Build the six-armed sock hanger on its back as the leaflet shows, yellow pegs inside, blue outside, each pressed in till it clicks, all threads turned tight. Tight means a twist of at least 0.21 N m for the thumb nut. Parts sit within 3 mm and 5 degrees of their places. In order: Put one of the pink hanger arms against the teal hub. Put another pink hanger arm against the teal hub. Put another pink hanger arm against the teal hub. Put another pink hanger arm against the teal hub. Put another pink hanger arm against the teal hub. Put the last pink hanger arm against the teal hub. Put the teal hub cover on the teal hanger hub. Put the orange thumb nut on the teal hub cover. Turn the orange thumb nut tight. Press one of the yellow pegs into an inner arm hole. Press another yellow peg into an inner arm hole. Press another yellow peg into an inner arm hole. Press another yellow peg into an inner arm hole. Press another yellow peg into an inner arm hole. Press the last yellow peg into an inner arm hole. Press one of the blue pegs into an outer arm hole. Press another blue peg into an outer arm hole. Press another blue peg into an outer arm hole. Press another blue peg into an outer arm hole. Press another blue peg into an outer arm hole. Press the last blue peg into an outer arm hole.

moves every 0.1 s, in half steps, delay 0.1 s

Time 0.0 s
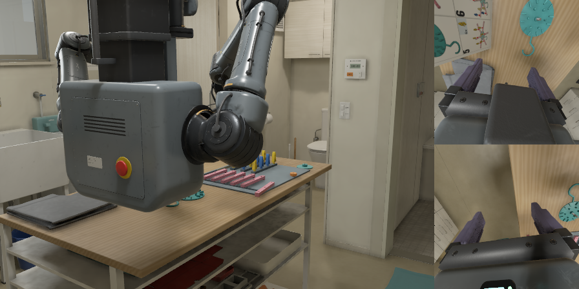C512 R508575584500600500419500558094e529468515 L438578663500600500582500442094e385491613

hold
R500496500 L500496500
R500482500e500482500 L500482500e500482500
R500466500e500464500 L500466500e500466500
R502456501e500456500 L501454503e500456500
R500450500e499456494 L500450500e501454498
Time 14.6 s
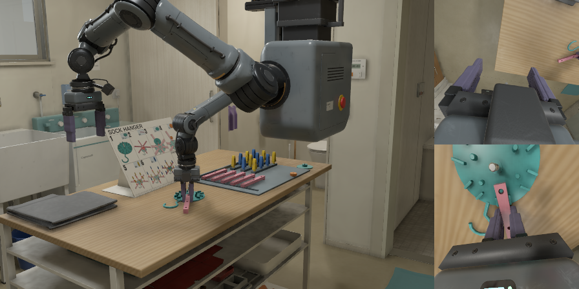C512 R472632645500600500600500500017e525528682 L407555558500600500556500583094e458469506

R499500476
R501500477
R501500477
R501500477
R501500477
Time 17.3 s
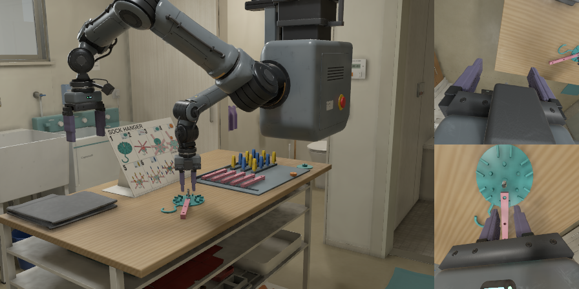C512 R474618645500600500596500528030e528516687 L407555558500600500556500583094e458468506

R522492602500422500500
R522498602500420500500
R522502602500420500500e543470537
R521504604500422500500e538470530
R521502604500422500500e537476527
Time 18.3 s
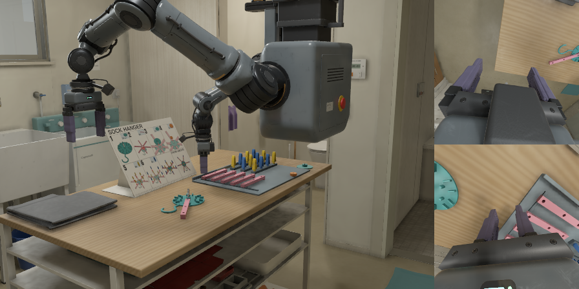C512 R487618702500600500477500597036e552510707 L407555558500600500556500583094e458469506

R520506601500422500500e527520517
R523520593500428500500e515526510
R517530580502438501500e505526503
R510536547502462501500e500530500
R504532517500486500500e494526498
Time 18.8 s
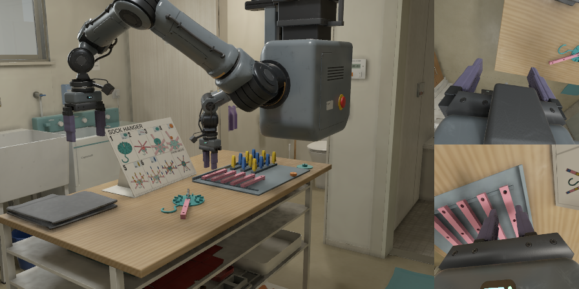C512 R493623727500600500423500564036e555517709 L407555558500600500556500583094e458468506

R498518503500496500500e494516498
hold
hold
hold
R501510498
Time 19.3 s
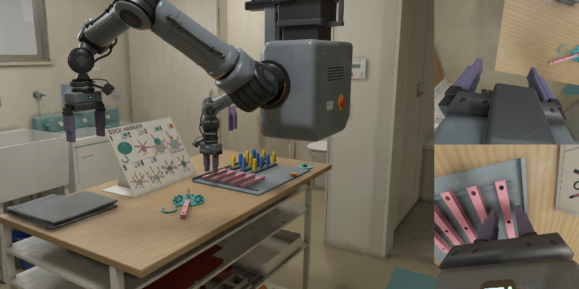C512 R493626728500600499421500561036e555519708 L407555558500600500556500583094e458468506

R500520500500500500464
R499522497
R499518497
R500512500
hold
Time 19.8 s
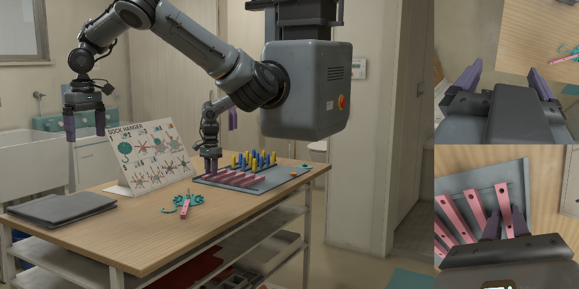C512 R493630728500600499421500561018e553522708 L407555558500600500556500583094e458468506

hold
R499490497
R498474496500508500500
R490460486500534500500
R484458470501560498500
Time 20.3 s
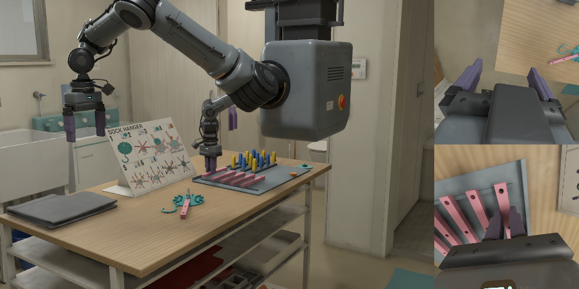C512 R492625726500600499428500570017e555520708 L407555558500600500556500583094e458468506

R478470460501576498500
R478486457500582500500
R478496457500584500500
R477498459500586500500
R475500458500586500500
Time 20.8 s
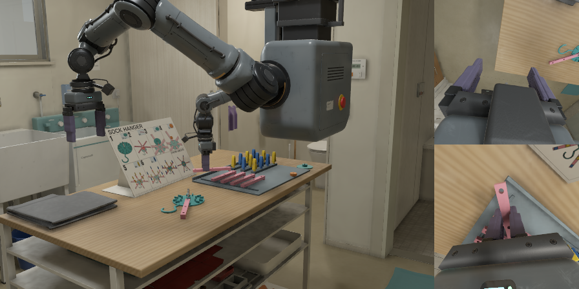C512 R486621715500600500499500600017e552523707 L407555558500600500556500583094e458468506

R475500458500586500500
R475500458500586500500e483504486
R477500459500586500500e478498486
R477498459500586500500e474498485
R478500457500586500500e477500485
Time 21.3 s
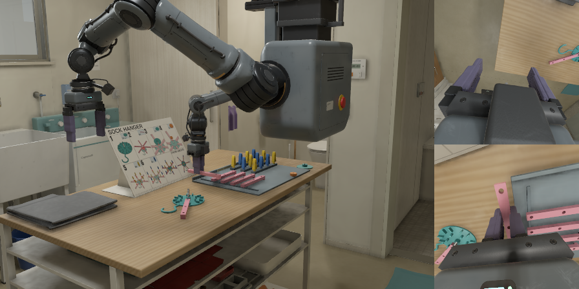C512 R479621703500600500573500568017e547525704 L407555558500600500556500583094e458468506

R478500457500586500500e475498484
R478500457500586500500e473502483
R475500458500586500500e473500480
R475500458500586500500e474498478
R477500459500586500500e474498478
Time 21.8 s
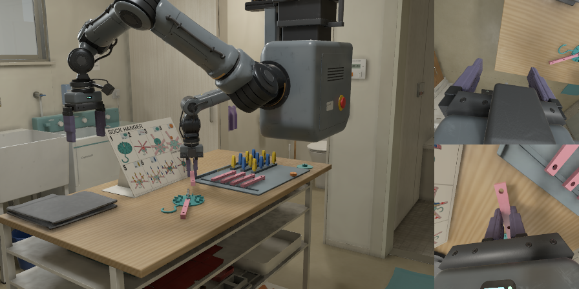C512 R473621693500600500600500500017e541525700 L407555558500600500556500583094e458469506

R477500459500586500500e472500477
R477500459500586500500e475502476
R478500457500586500500e473500475
R477500459500586500500e474502474
R477500459500586500500e477502473
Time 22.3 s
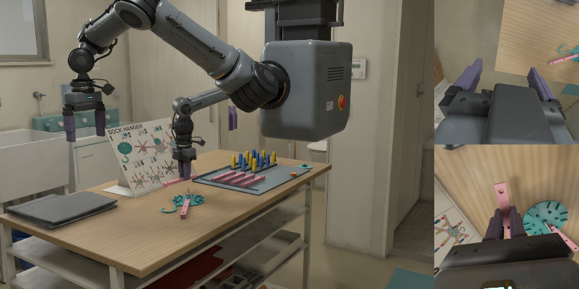C512 R465621680500600500561500421017e532525692 L407555558500600500556500583094e458469506

R477500459500586500500e474498471
R476500456500586500500e475500469
R475500458500586500500e476504468
R477504459500586500500e474508466
R478514460500582500500e477518466
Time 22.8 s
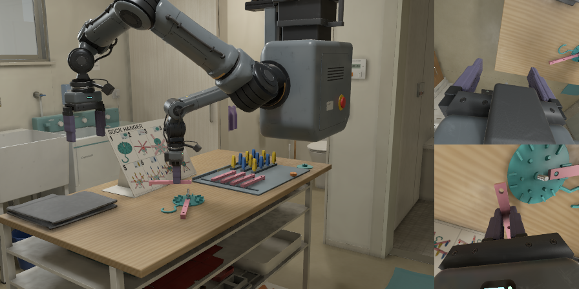C512 R458621668501600500483500401017e525526683 L407555558500600500556500583094e458468506

R481526464499574502500e484528470
R486530477499548502500
R495528490500522500500
R499518497
hold
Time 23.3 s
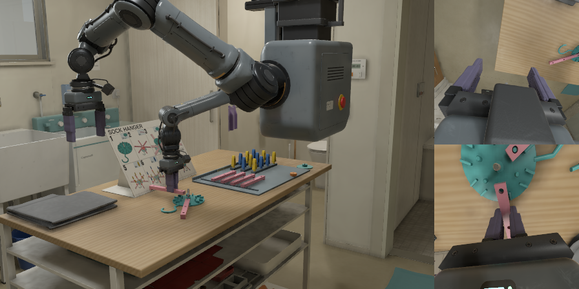C512 R456628663501600499447500415017e522531677 L407555558500600500556500583094e458468506

R499500502502500501500
hold
hold
R500502500
R500506500
R501510498
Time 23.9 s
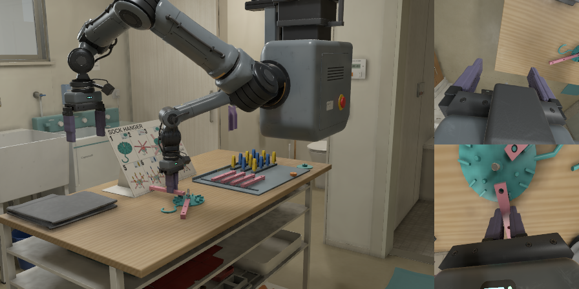C512 R455628663500600500446500416017e522532677 L407555558500600500556500583094e458468506

R500512500
R500514500
R500512500
R500508500
hold
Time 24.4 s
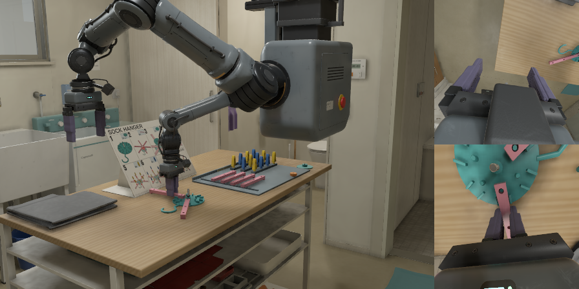C512 R455632663500600500447500415017e521534676 L407555558500600500556500583094e458468506

hold
hold
R498498499500500500513
hold
R500500500
hold
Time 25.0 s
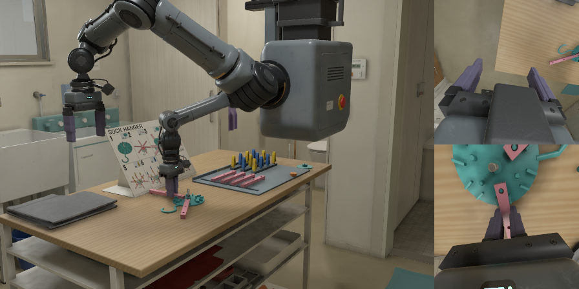C512 R455632663500600500447500415017e521534676 L407555558500600500556500583094e458468506

hold
hold
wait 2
R500484500
R502470504500494500500
R511462517500468500500
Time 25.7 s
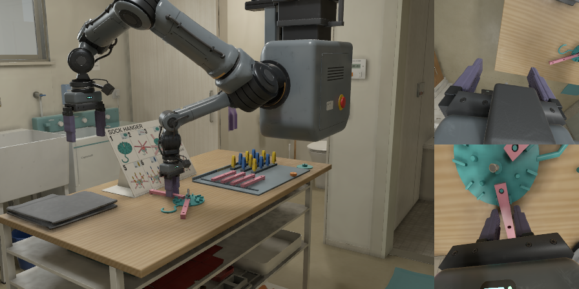C512 R455631662500600500447500415030e521533676 L407555558500600500556500583094e458468506

R523462527498440499506
R528472535500424500500
R529486536500416500500e524462537
R531494537500414500500e521464533
R530496538500414500500e521468530
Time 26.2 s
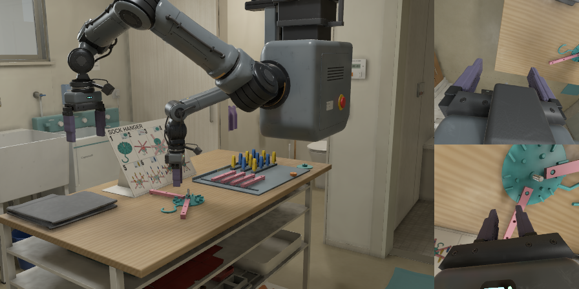C512 R461623670500600500501500400036e527524686 L407555558500600500556500583094e458469506

R531498537501414498500
R531498537501414498500
R530496538498414499500
R530496538498414499500
R531496537500414500500
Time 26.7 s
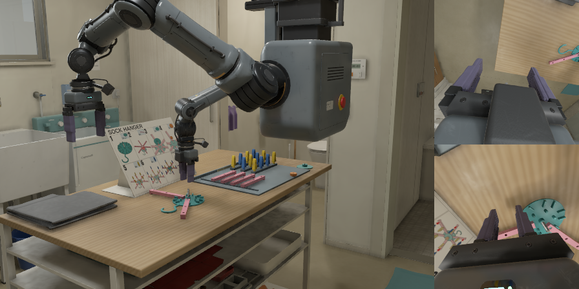C512 R471622681500600500580500440036e535515694 L407555558500600500556500583094e458468506

R531496537500414500500
R530496538500414500500e532492528
R530496538500414500500e531496525
R533498538500414500500e533498526
R529496536500414500500e531494522
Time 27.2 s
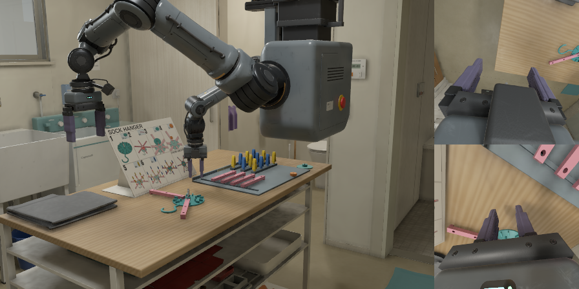C512 R479621691500600500599500510036e541511700 L407555558500600500556500583094e458469506

R528498537500414500500e532498523
R531498537500412500500e529494519
R530496538500414500500e532494521
R530498538500414500500e535502520
R531498537500414500500e533500519
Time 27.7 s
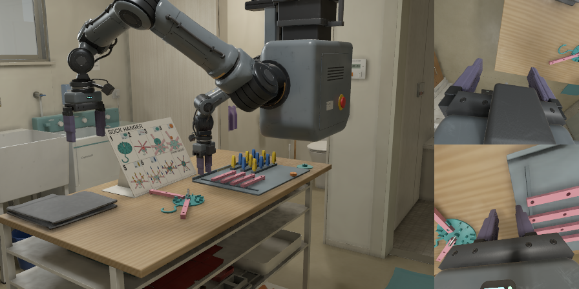C512 R488620702500600500552500585036e552510707 L407555558500600500556500583094e458469506

R531496537500412500500e536502518
R529496540500412500500e534500517
R533500538501414498500e532504516
R528496537500414500500e531502515
R531504537500414500500e532508513
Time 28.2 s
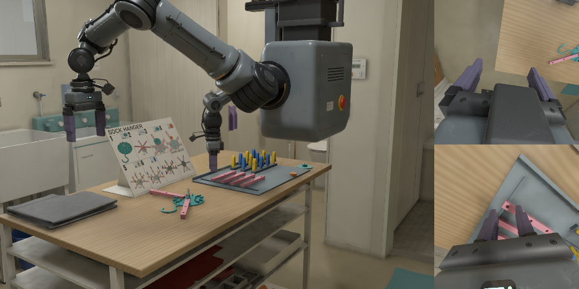C512 R497619712500600500471500596036e561511711 L407555558500600500556500583094e458468506

R531514537500418500500e530514512
R527524532500426500500e519516508
R514528519500454500500
R505530508500480500500
R502520501
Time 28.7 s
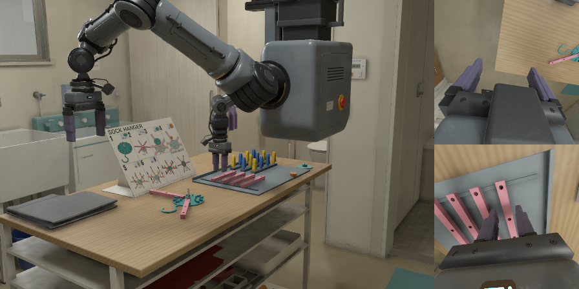C512 R503624720500600500422500562036e565515713 L407555558500600500556500583094e458469506

hold
hold
hold
R500510500
R500518500500500500464
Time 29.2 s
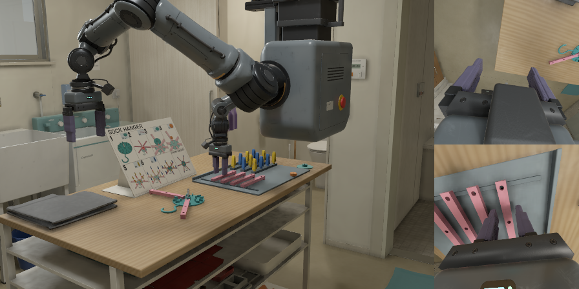C512 R503627720500600500421500561036e565515713 L407555558500600500556500583094e458469506

R499522497
R498520499
R500512500
hold
hold
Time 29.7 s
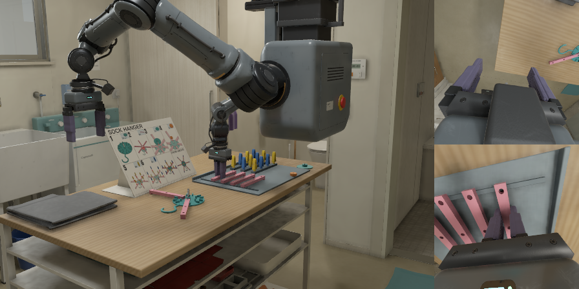C512 R503631720500600500421500561017e563518712 L407555558500600500556500583094e458469506

R500488500500502500500
R495472497500506500500
R472460484500530500500
R449458472500556500500
R434470462500574500500
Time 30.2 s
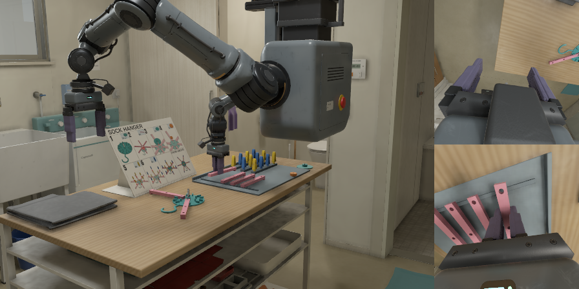C512 R499624718500600500432500573017e563516712 L407555558500600500556500583094e458469506

R427486458500582500500
R424496455500584500500
R426500457500586500500
R427502458500586500500
R430500454500586500500
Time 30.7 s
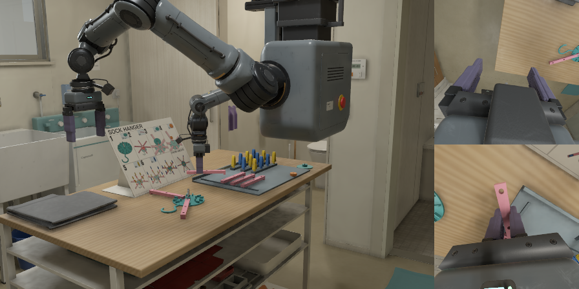C512 R477621705500600500513500599017e544523702 L407555558500600499556500583094e458468506

R436500449502586501500
R442500446503584499500e447516449
R452500442500584500500e451504454
R457498438500586500500e456500454
R467500433500586500500e466498461
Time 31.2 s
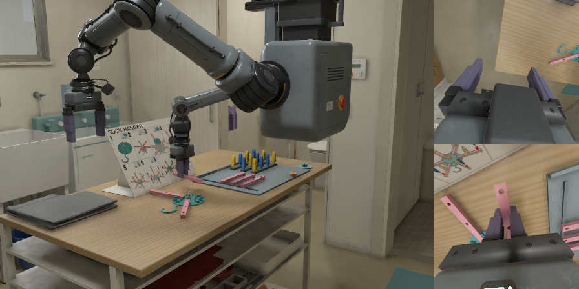C512 R461621690500600500582500557017e530526689 L407555558500600500556500583094e458469506

R473500428500586500500e471498464
R481500423500586500500e479498470
R486500419500586500500e482496472
R492500416500586500500e481494474
R496500414500586500500e486498474
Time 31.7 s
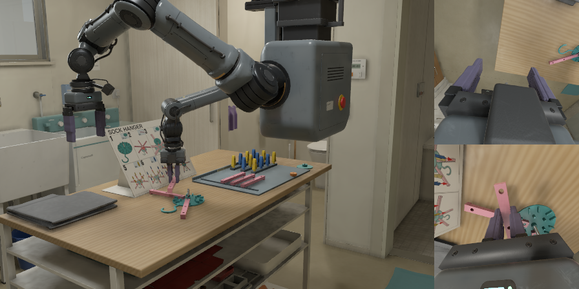C512 R456621668500600500598500478017e523525681 L407555558500600500556500583094e458469506

R498500415500586500500e481500471
R496504414498586499500e482498465
R496514419498582499500e477510459
R496526428500572500500e485524461
R499532454500546500500
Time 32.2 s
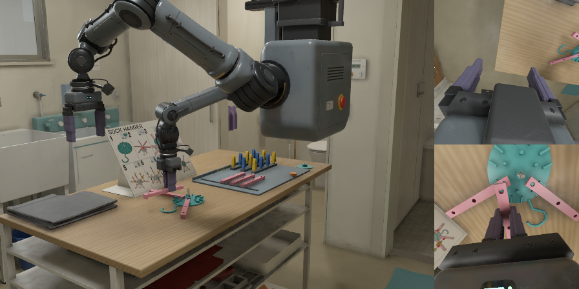C512 R455624646500600500554500416017e517528671 L407555558500600499556500583094e458468506

R499528483500518500500
R499518497500506500500
hold
hold
hold
R503502499500498500500
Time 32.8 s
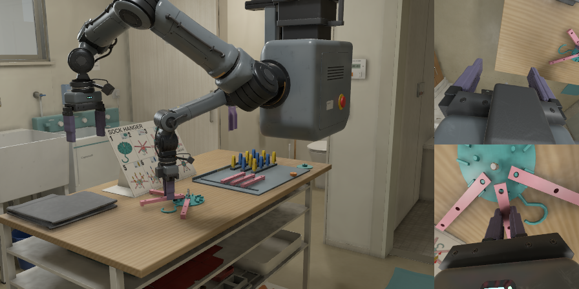C512 R454629643500600500546500411017e517531668 L407555558500600500556500583094e458468506

R506506499500496500500
R504510501
R502512501
R500512500
R501512498
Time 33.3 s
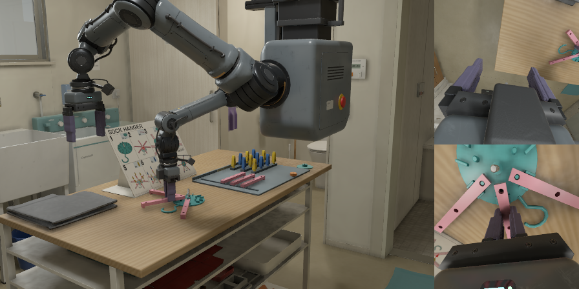C512 R455630643501600500548500412017e517532668 L407555558500600500556500583094e458468506

R499508497
hold
R500500500
hold
R500500500500500500513
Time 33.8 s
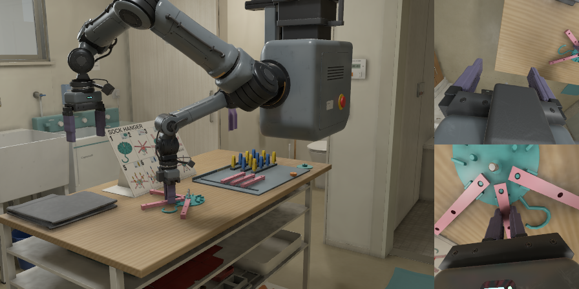C512 R455632643501600500548500412017e517533668 L407555558500600500556500583094e458468506

hold
hold
hold
hold
hold
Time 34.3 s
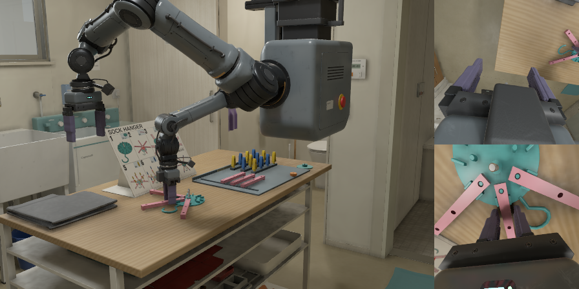C512 R455632643501600500548500412030e517533668 L407555558500600500556500583094e458468506

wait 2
R500486500
R501470506500494500500
R510460528499470502500
R523458549500442500506
R530470565500426500500
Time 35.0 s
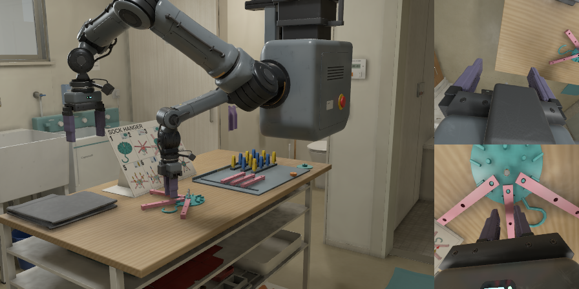C512 R457625647500600500562500421030e518529672 L407555558500600500556500583094e458468506

R530486567500418500500e524458551
R531494573500416500500
R531494573500416500500
R532496571500414500500
R535496568500414500500
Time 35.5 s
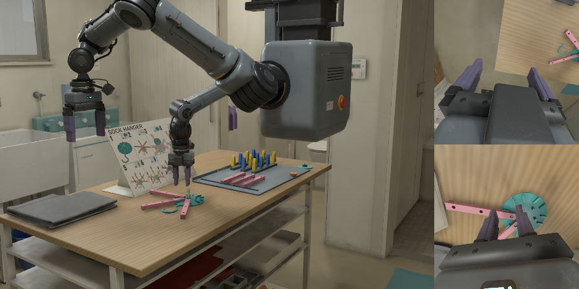C512 R466622666499600500599501489036e527518686 L407555558500600500556500583094e458469506

R537496567500414500500e531462532
R541496565501414498500e533470531
R543496562501414498500e542482539
R547496559500416500500e550496544
R548494558500416500500e550490540
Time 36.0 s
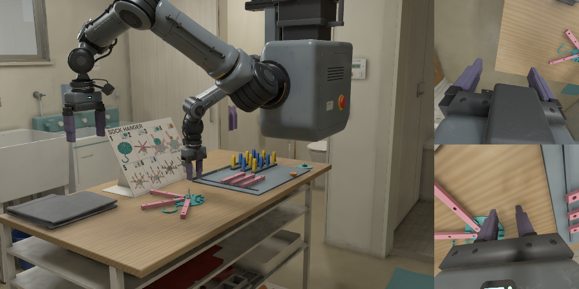C512 R478621684500600500575500566036e537511696 L407555558500600500556500583094e458469506

R553498554500414500500e551490535
R556496550500414500500e559496538
R558496550500414500500e565504540
R562496548500414500500e563504536
R563496546498414499500e565506533
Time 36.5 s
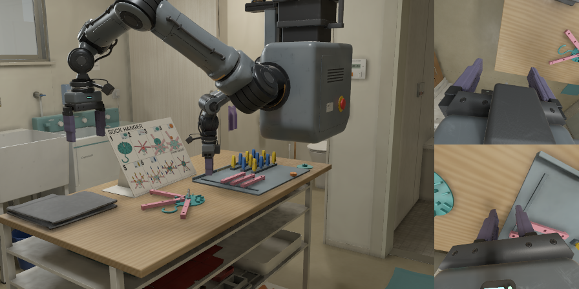C512 R495619700500600500494500600036e557509709 L407555558500600500556500583094e458468506

R562498545500414500500e567504529
R566502545501416498500e569506526
R560510544500420500500e565516521
R554526538500428500500e554522516
R534530522501454498500
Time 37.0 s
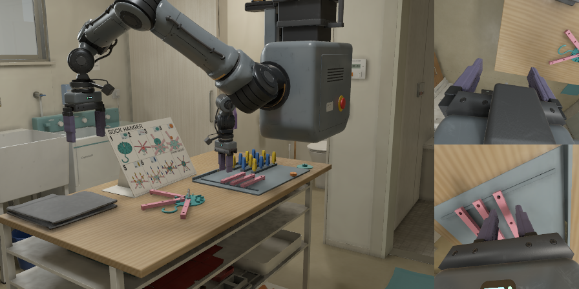C512 R512622711500600500426500567036e575513715 L407555558500600500556500583094e458469506

R509530508500482500500
R501520503
R502506501
hold
hold
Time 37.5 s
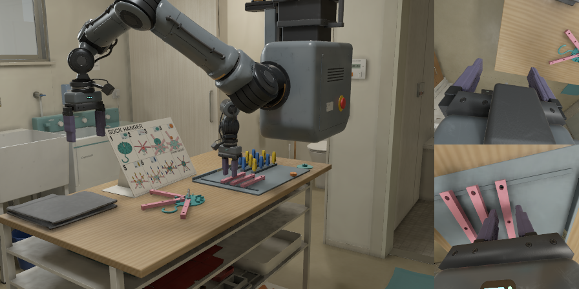C512 R514626712500600500421500561036e575515715 L407555558500600500556500583094e458469506

hold
hold
R500508500
R499518497500500500464
R499522497
R500520500e497516501
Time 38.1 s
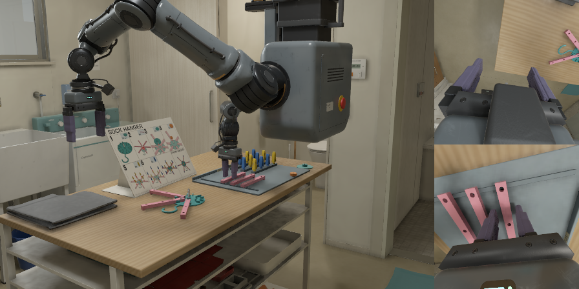C512 R514629712500600500421500561036e574516715 L407555558500600500556500583094e458469506

R500512500e499512502
Re500504500
hold
hold
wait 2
R500486500
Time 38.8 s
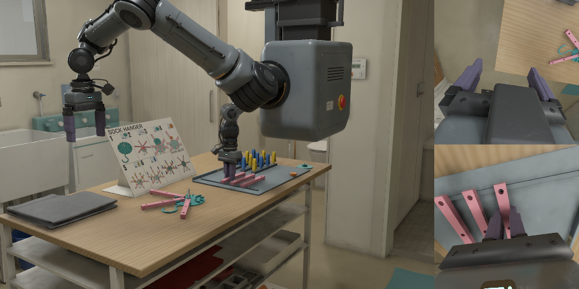C512 R514631712500600500421500561017e574518715 L407555558500600500556500583094e458469506

R499472494500504500500
R490460472500518500500
R481458445500532500500
R472472422501544498500
R469488408499554497500
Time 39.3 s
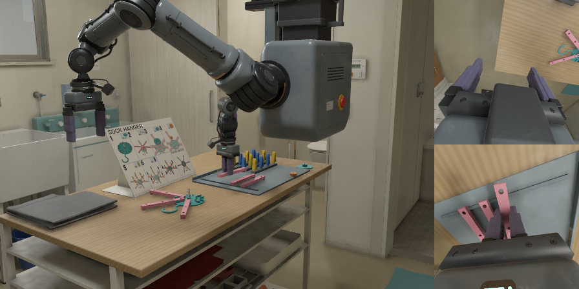C512 R511622703499600500433499574017e574515715 L407555558500600500556500583094e458469506

R468498403500558500500
R468500406500558500500
R468500406500556500500
R467500404499556502500e439516472
R468500403500558500500e434516466
